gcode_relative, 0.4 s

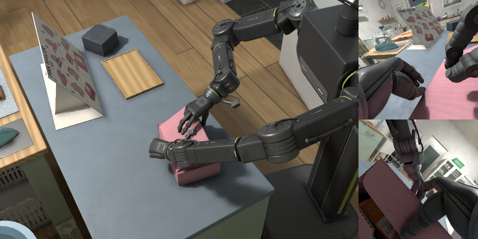R 538 -21 985, 40 17 -90, 83 35 44, 81, tips 13 -11 103, 20 89 104, 5 89 105, -8 34 55, -18 33 50. L 649 -11 930, -13 -45 -88, -81 56 -17, 7, tips 12 -30 104, 18 -50 105, 3 -49 106, -10 -50 102, -23 -52 92. Base. Camera 774 888 2089, -14 -65 -75, -96 26 -5

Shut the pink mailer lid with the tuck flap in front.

T1 G91 G1 X-6.8 Y-1.1 Z-2.5 A0.0 B0.2 C0.5 S68.7
T1 M100 (thumb) 0.7 -0.4 0.0
T1 M100 (index) 0.0 -13.9 1.0
T1 M100 (middle) 0.0 -14.1 0.0
T2 G91 G1 X0.0 Y0.0 Z0.0 A0.0 B0.0 C0.0 S11.9
T2 M100 (thumb) 0.6 0.9 0.2
